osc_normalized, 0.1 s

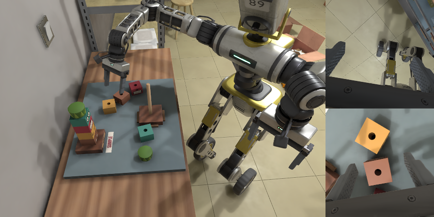R 491 -353 108, 34 8 -94, 23 -97 0, 78. L 385 285 231, 0 0 -100, 0 -100 0, 110. Camera 812 348 742, -44 -53 -73, -75 66 -2

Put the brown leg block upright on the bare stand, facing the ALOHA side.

[-0.032, 0.005, -0.004, 0.000, 0.000, 0.000, -0.42, 0.000, 0.000, 0.000, 0.000, 0.000, 0.000, -1.00]
